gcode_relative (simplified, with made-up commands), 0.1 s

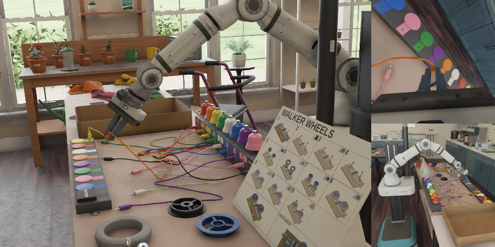R 117 776 918, 9 59 -80, 52 66 55, 11. Base. Camera -1252 827 1302, 95 -20 -26, -22 -97 -4

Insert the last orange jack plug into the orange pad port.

G91 G1 X12.9 Y7.8 Z0.5 A1.0 B7.6 C-7.4 S0.5
